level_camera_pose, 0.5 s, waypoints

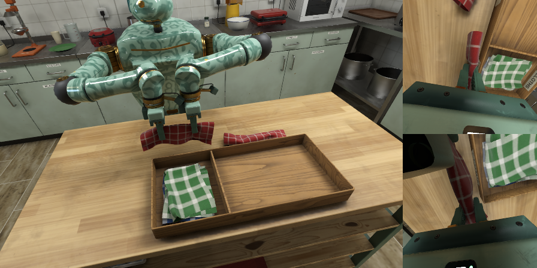R -170 476 588, 2 100 -8, 16 -8 -98, 19. L -54 476 614, 1 100 -7, 16 -7 -98, 9. Base. Camera 606, -4 63 77, 100 6 0
R458619397502600492516492402019 L486619404501600493516493402009 B500500500

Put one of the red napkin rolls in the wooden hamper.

R458619397502600493516492402016 L487619404501600493517493402007 B500514500
